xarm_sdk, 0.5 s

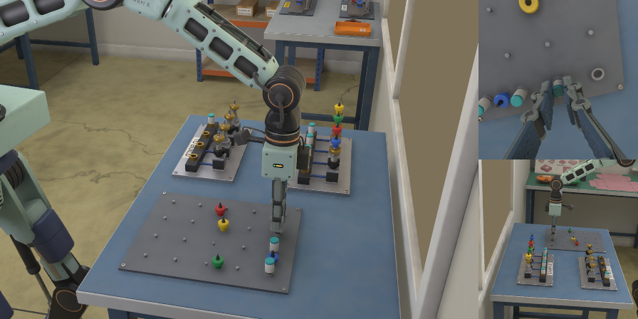R 672 81 32, 0 -1 -100, -13 99 -1, 15. Base. Camera 863 -750 673, -27 82 -51, 95 31 0
arm.set_servo_cartesian([672.1, 80.5, 31.7, -179.7, 0.2, -172.7])
arm.set_gripper_position(95)
base.move(0.0, 0.0, 0.0)

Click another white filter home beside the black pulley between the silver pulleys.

arm.set_servo_cartesian([668.7, 85.5, 94.7, -179.6, 0.2, -172.7])
arm.set_gripper_position(0)
base.move(-0.2, 0.0, 0.0)
